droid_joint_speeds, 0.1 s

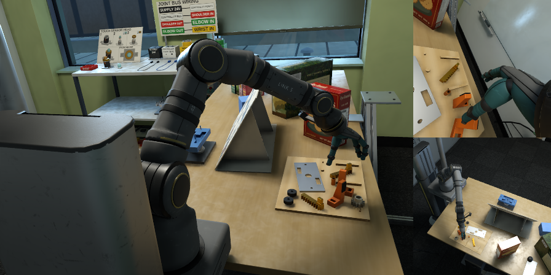R joints 8 38 -39 93 25 22 3, 477 -352 115, -1 0 -100, 54 -84 0, 81, tips 13 -10 103, 20 89 104, 6 90 105. Torso joints 470. Base. Camera -405 -289 586, 85 33 -41, 32 -94 -9

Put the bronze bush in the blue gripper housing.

[-0.01, -0.01, -0.01, 0.02, 0.00, -0.01, 0.00, 0.00, 0.000, 0.000, 0.000, 0.000, 0.000, 0.000, 0.000, 0.000, 0.000, 0.000, 0.078, 0.034, 0.12]
